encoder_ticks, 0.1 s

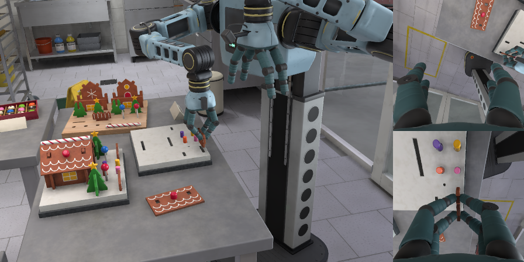R joints 80 5 -92 100 -100 89 114, 341 76 86, 0 0 -100, -95 32 0, 1, tips 19 -9 130, 19 8 131, -19 9 130, -19 -8 131. L joints 109 80 -79 120 -71 113 -45, 358 329 300, 0 0 -100, 0 -100 0, 112, tips 19 66 131, 19 -66 131, -19 -66 131, -19 66 131. Torso joints 677. Base. Camera 916 945 563, -49 -77 -41, -83 56 -4
2958,2103,1003,3189,907,3062,3348,1,19,-9,130,19,8,131,-19,9,130,-19,-8,131,3286,2957,1145,3418,1235,3334,1532,112,19,66,131,19,-66,131,-19,-66,131,-19,66,131,677,0,0,2048

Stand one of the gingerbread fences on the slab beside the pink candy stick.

2950,2103,995,3186,896,3051,3352,0,19,2,125,19,-11,121,-19,-7,122,-19,9,121,3286,2958,1145,3418,1235,3334,1531,112,19,66,131,19,-66,131,-19,-66,131,-19,66,131,677,0,0,2048
